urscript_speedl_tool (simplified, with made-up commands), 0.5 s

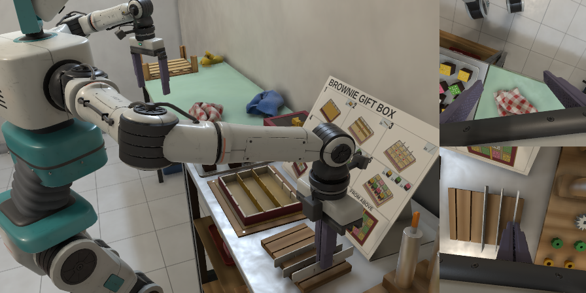R 165 574 578, 0 100 0, 44 0 -90, 1. L -259 424 1273, 0 100 0, -72 0 69, 128. Base. Camera 620, -4 47 88, 100 8 0

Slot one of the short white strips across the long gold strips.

right: speedl(in_tool([0.019, -0.171, -0.083, 0.01, -0.01, 0.06]), a=5)
right: rq_move(254)
left: speedl(in_tool([0.000, 0.000, 0.000, 0.00, 0.00, 0.00]), a=5)
left: rq_move(0)
set_base([0.000, 0.000, 0.000])
